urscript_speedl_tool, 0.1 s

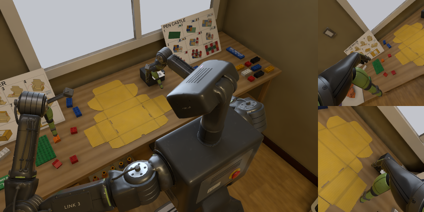R -27 967 1065, 15 97 -18, -67 23 71, 96, tips 15 -12 123, 21 106 124, 4 106 125, -13 107 122, -28 104 102. L -391 706 576, 0 100 0, 55 0 -84, 96, tips 15 12 123, 21 -106 124, 4 -106 125, -13 -107 122, -28 -104 102. Base. Camera 1082, 0 73 68, 100 0 0

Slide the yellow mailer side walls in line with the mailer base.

speedl(in_tool([-0.008, -0.003, 0.009, 0.00, 0.00, 0.00]), a=5) # right
rq_move(0) # right
set_thumb([0.000, 0.000, 0.000]) # right
set_index([0.000, 0.000, 0.000]) # right
set_middle([0.000, 0.000, 0.000]) # right
set_ring([0.000, 0.000, 0.000]) # right
set_little([0.000, 0.000, 0.000]) # right
speedl(in_tool([0.000, 0.000, 0.000, 0.00, 0.00, 0.00]), a=5) # left
rq_move(0) # left
set_thumb([0.000, 0.000, 0.000]) # left
set_index([0.000, 0.000, 0.000]) # left
set_middle([0.000, 0.000, 0.000]) # left
set_ring([0.000, 0.000, 0.000]) # left
set_little([0.000, 0.000, 0.000]) # left
set_base([0.000, 0.000, 0.00])
